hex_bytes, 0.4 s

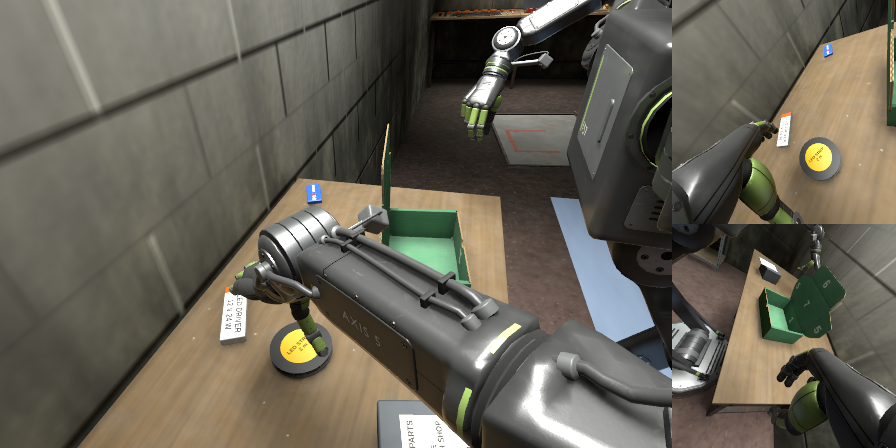R 356 381 940, -1 100 0, -69 -1 -73, 34, tips 15 22 124, 24 71 125, 7 72 125, -10 40 66, -22 39 60. L -90 398 360, 2 100 3, 61 1 -79, 96, tips 15 31 112, 21 -123 113, 4 -123 115, -13 -124 111, -29 -119 90. Base. Camera 1356, -4 56 83, 100 6 0

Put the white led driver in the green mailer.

7EF805805800800800A448008008008008008008008008008008008008008008007AB37991E8898B22750007FF7CC81C7FF8BB8628018BD8508018B58598008A4876800800800
